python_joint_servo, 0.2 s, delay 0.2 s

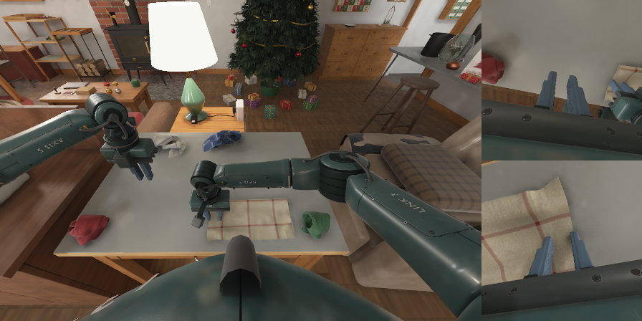R joints 69 -2 -98 78 -110 78 -99, 394 88 774, 0 0 -100, -2 100 0, 27. L joints 65 56 -64 105 -102 98 45, 447 282 921, -1 0 -100, 1 -100 0, 18. Torso joints 389. Base. Head 0 45. Camera 111 0 1320, 71 0 -71, 0 -100 0
right.servo_j([1.196, -0.026, -1.714, 1.353, -1.918, 1.366, -1.722])
right.gripper.move(0.027)
left.servo_j([1.127, 0.981, -1.113, 1.830, -1.780, 1.717, 0.792])
left.gripper.move(0.018)
torso.move(0.389)
base.move(0.000, 0.000, 0.000)
head.move(-0.001, 0.786)

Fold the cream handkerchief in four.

right.servo_j([1.195, -0.034, -1.717, 1.344, -1.917, 1.371, -1.722])
right.gripper.move(0.023)
